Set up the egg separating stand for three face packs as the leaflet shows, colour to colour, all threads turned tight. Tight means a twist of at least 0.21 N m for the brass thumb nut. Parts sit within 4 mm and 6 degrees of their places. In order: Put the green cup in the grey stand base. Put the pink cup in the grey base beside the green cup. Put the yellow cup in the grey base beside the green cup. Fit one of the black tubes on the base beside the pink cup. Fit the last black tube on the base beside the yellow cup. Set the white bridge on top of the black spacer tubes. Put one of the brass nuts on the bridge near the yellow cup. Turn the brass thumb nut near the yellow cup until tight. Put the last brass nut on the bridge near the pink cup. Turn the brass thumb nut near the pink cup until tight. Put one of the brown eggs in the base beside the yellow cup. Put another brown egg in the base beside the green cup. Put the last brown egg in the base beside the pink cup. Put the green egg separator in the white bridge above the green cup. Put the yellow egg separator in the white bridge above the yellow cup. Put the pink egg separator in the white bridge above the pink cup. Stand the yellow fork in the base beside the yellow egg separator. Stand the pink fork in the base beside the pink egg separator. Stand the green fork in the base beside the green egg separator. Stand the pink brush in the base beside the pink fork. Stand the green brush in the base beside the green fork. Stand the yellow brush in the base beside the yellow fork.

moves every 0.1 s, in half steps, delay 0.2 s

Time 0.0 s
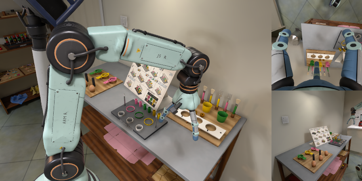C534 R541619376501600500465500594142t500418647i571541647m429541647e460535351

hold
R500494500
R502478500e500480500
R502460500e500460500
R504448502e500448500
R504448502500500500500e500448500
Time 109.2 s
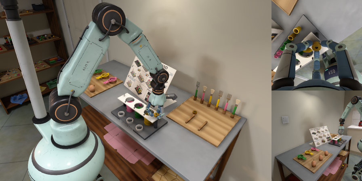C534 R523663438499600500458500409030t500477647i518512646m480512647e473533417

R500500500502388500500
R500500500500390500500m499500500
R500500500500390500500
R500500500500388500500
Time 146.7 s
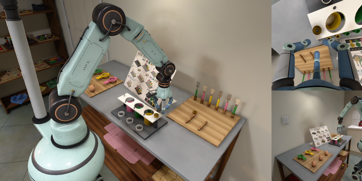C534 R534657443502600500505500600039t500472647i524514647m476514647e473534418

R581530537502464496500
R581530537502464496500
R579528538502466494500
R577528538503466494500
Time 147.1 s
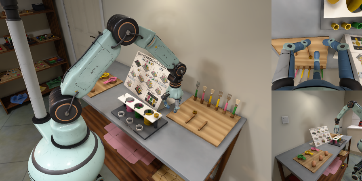C534 R551662451504600500479500598039t500472647i524514647m476514647e485544423

R573530534504468496500
R569530530502470496500
R571534532502468496500
R577540536504466496500
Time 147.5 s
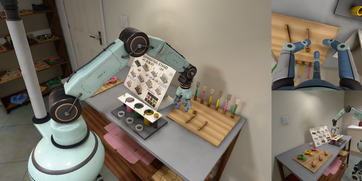C534 R567668459506600503456500590039t500472647i524514647m476514647e495558427

R577542536504468496500
R569536530504472496500
R550524522504480496500
R531516513502486498500
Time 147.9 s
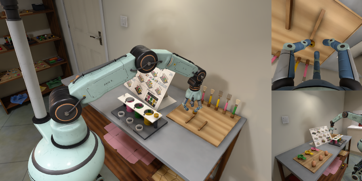C534 R583676466507600506435500576039t500472647i524514647m476514647e504578430

hold
R504504502
hold
R500500500
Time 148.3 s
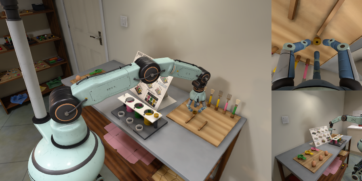C534 R588679469507599507429500570039t500472647i524514647m476514647e508592431

R500500500
R500512500
R498524498
R498530498
R500528500
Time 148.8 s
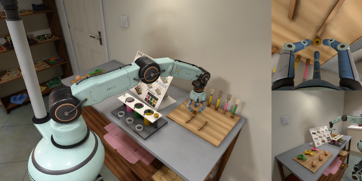C534 R589680469508599508429500570039t500472647i524514647m476514647e508592431

R500518500
hold
hold
Rt500506500i495497500m505497500
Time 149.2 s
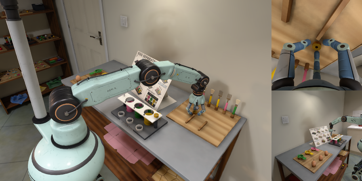C534 R588686469508599508429500570039t500472647i524514647m476514647e509595431

hold
Rt500506500i495497500m505497500
Rt500506500i495497500m505497500
Rt500506500i495497500m505497500
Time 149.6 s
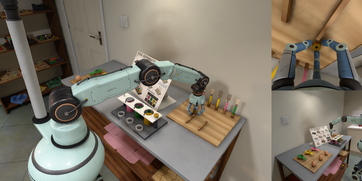C534 R588686469508599508429500570030t500478647i520512647m480512647e508595431

Rt500504500i495497500m505497500
Rt500503498i496497498m504497498
Rt500507496i491495495m510494495
Rt500512494i486492492m515491491
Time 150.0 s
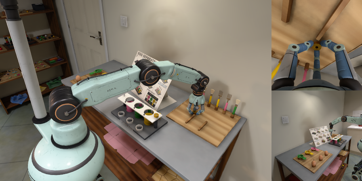C534 R588686469508599508429500570023t500481648i517510648m483510648e508595431

Ri486492492
hold
Ri486493493
hold
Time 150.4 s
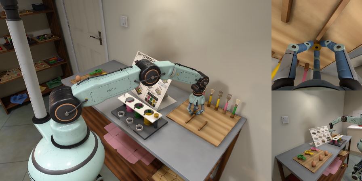C534 R588686469508599508429500570021t500482647i516509647m484509647e509595431

hold
R500486500
R498470500
R486454503500496500500
R468444507500490500500
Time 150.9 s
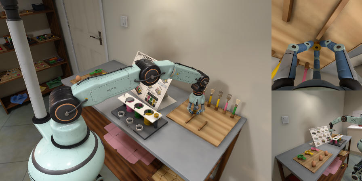C534 R588684469508599508429500570021t500482647i516509646m484509647e508594431

R451428510500484500500
R435422511500480500500
R427418514500478500500
R425416514500476502500
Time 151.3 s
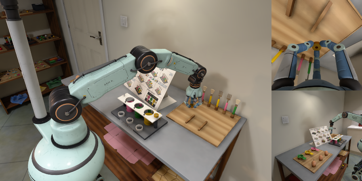C534 R581671470508599508423500564021t500482647i516509646m484509647e504579431

R425418514500476502500
R427422516500476502500
R439434513498478502500
R447450510498482502500
